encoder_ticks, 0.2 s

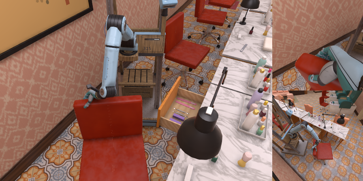R joints 5 45 -4 104 130 -62 27, 749 -308 273, 29 -61 -74, -95 -31 -11, 59, tips 17 12 125, 20 87 125, 3 86 125, -13 84 122, -27 88 110. Torso joints 524. Camera 1592 71 1201, -72 -4 -69, -4 100 -1
2100,2561,1998,3228,3529,1339,2361,59,17,12,125,20,87,125,3,86,125,-13,84,122,-27,88,110,524

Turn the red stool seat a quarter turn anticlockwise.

2128,2568,1984,3209,3415,1432,2292,45,16,59,109,20,59,122,4,70,122,-12,78,121,-27,87,110,524
